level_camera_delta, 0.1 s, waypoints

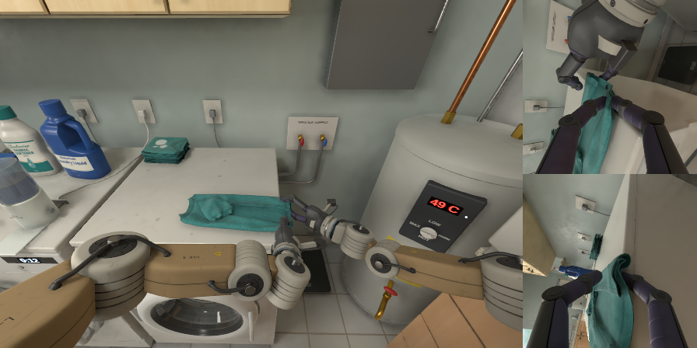R 75 472 494, -71 11 70, 25 96 10, 17, tips 0 -18 145, 0 15 145. L 74 474 396, 13 46 88, 28 84 -48, 0, tips 0 8 147, 0 -9 148. Base. Head -3 36. Camera 493, 0 58 81, 100 0 0

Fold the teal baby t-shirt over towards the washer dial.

R504500500499500499493t500504500i500495500 L500501500499499500499t500477487i500533480 B500500500 E499500
